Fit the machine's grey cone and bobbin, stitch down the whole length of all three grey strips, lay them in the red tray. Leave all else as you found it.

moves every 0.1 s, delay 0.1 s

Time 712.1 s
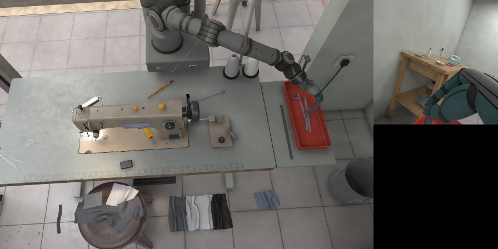C565 R631762398561577485528460412000t513531605i514544605m505537557e520707438

R498540533511500507500
R498539535512500508500
R498539536512500508500e508516504
R498537534512500507500
R498532528510500506500
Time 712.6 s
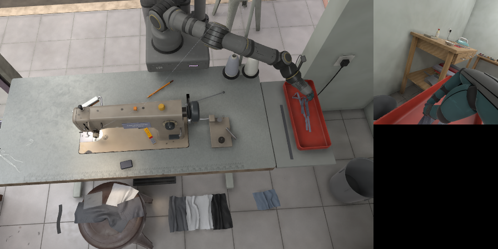C565 R630780413553585497531478408000t513531605i514544605m505537557e524712440

R498524522508499505500
R499514513
hold
hold
hold
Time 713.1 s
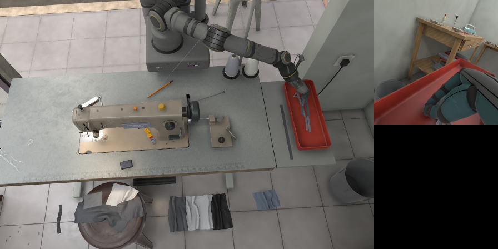C565 R630788420548588505533488406000t513531605i514544605m505537557e526717441

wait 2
Rt500503499i500499499m500500501
Rt500496500i499506500m500500503
Rt500492500i499511500m500500505
Rt500491500i499511500m500499503
Rt500494500m500500503
Ri500503500m500500501
Ri500501500
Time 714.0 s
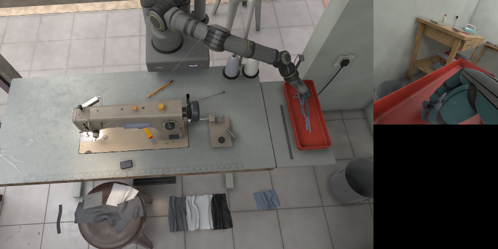C565 R630788420548587505533488406010t513523605i513555605m505536562e526717441

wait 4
R498498499t500497500i500503500
R495492499
R491484499
R487475499t500499500
R485471499
